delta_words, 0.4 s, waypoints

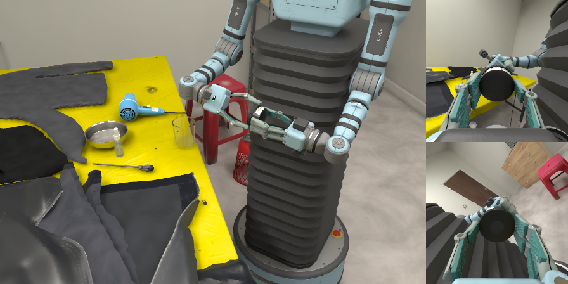R 108 567 1041, 84 14 -53, -39 82 -41, 66. L 139 571 1020, -84 -14 53, 55 -16 82, 63. Camera 758, -1 54 84, 100 1 0

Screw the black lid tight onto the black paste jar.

R away 1 tipaway 9 cw 1 tipright 5 close 21 L right 1 tipnear 1 ccw 1 close 18
